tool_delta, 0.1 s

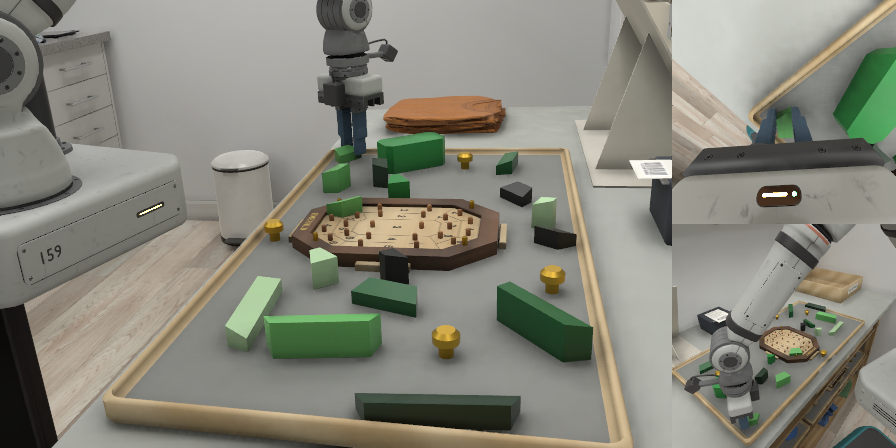R 9 304 1171, 1 100 0, 67 0 -74, 21. Camera 340, -2 35 93, 100 7 0

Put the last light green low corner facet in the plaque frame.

R500499490500500500479
